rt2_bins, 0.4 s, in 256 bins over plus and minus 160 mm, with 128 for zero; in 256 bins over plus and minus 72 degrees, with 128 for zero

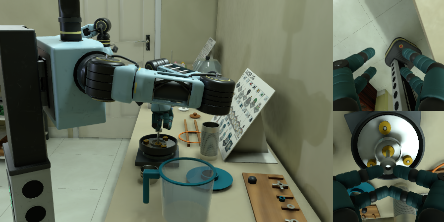R 337 -71 104, 10 -6 -99, 64 76 1, 11, tips 19 -14 109, 19 14 108, -19 6 109, -19 -6 109. L 289 392 215, 0 0 -100, 47 -88 0, 42, tips 18 29 131, 19 -29 131, -19 -29 131, -19 29 131. Base. Camera -199 -992 521, 48 82 -31, 87 -50 2

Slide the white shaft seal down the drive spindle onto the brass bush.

0 128 128 123 128 127 128 255 128 128 128 128 128 128 128 128 128 128 128 128 128 128 128 128 128 128 158 128 128 128 128 128 128 128 128 128 128 128 128 128 128 128
